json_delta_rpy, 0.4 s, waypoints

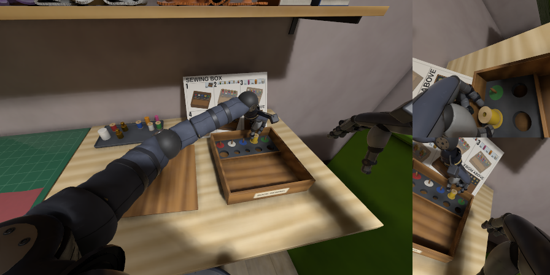R 495 -225 1036, 0 0 -100, 94 34 0, 96, tips 15 -12 123, 21 106 124, 4 106 125, -13 107 122, -28 104 102. L 694 -13 867, 0 1 -100, -87 50 0, 21, tips 15 -22 124, 15 -72 126, 6 -43 74, -10 -40 66, -22 -39 59. Base. Head 20 42. Camera 129 28 1310, 70 25 -67, 34 -94 0

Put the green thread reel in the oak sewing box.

{"right": {"position": {"x": -0.3, "y": -0.1, "z": 0.4}, "rotation": {"roll": 0.0, "pitch": 0.0, "yaw": -0.4}}, "left": {"position": {"x": -6.8, "y": 18.8, "z": 40.0}, "rotation": {"roll": -0.1, "pitch": -0.1, "yaw": 0.7}, "thumb": {"thumb_x": 0.2, "thumb_y": -0.3, "thumb_z": 0.0}, "index": {"index_x": -0.1, "index_y": 0.4, "index_z": 0.0}, "middle": {"middle_x": -0.1, "middle_y": -0.4, "middle_z": -1.1}, "ring": {"ring_x": -0.1, "ring_y": 0.0, "ring_z": -0.1}, "little": {"little_x": 0.4, "little_y": 0.5, "little_z": -0.6}}, "base": {"forward": 0.1, "left": 0.0, "turn_left": -0.1}, "head": {"pan": -0.2, "tilt": 0.9}}
